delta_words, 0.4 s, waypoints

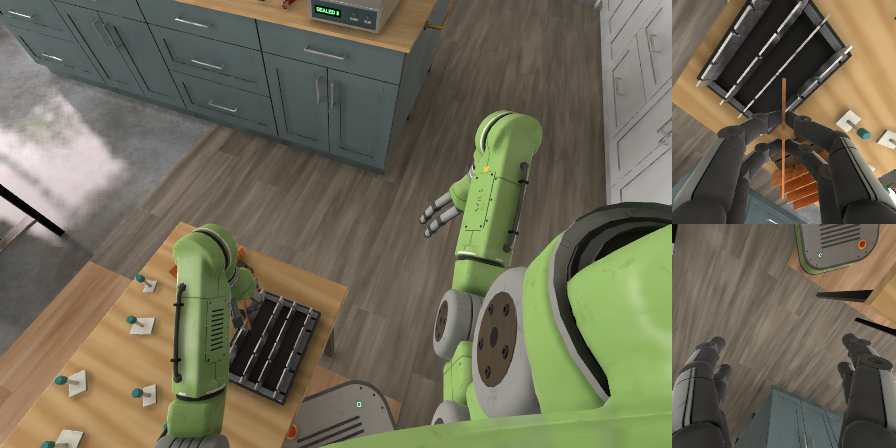R 276 621 398, 0 100 0, -99 0 -14, 126, tips 18 -74 147, 18 74 147, -18 74 147, -18 -74 147. L -209 711 238, -1 100 1, -93 -1 -37, 0, tips 19 5 146, 18 -7 146, -18 -6 146, -18 6 145. Base. Camera 1594, 0 84 54, 100 0 0

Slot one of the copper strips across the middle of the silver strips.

R right 0 L right 49 down 6 near 47 ccw 34 tipright 1t500474484i500536475m500535476r500466477 B500500500
